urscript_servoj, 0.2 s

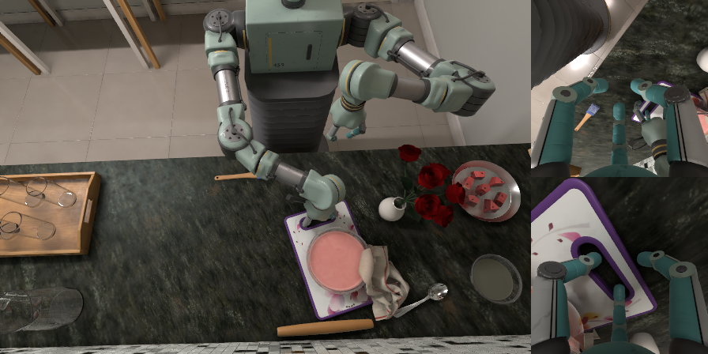R joints 86 -3 -92 61 -125 105 74, 559 65 927, 0 0 -100, -73 69 0, 55, tips 0 -35 146, 31 18 147, -31 18 147. L joints 101 35 -74 127 -114 128 120, 355 135 1108, 0 0 -100, 34 94 0, 35, tips 0 26 147, 22 -13 146, -22 -13 146. Torso joints 384. Base. Camera 793 -67 1899, -36 -3 -93, 2 100 -4
servoj([1.5083, -0.0448, -1.6086, 1.0628, -2.1888, 1.8243, 1.2958]) # right
rq_move(156) # right
set_thumb([0.000, -0.035, 0.146]) # right
set_index([0.031, 0.018, 0.147]) # right
set_middle([-0.031, 0.018, 0.147]) # right
servoj([1.7715, 0.6176, -1.2940, 2.2213, -1.9900, 2.2257, 2.0966]) # left
rq_move(191) # left
set_thumb([0.000, 0.026, 0.147]) # left
set_index([0.022, -0.013, 0.146]) # left
set_middle([-0.022, -0.013, 0.146]) # left
set_torso([0.384])
set_base([0.000, 0.000, 0.0000])

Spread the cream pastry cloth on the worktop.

servoj([1.5059, -0.0446, -1.6092, 1.0628, -2.1899, 1.8223, 1.2970]) # right
rq_move(173) # right
set_thumb([0.000, -0.031, 0.147]) # right
set_index([0.026, 0.015, 0.147]) # right
set_middle([-0.026, 0.015, 0.147]) # right
set_thumb([0.000, 0.026, 0.146]) # left
set_index([0.022, -0.012, 0.147]) # left
set_middle([-0.022, -0.013, 0.147]) # left
set_base([0.000, 0.000, -0.0001])
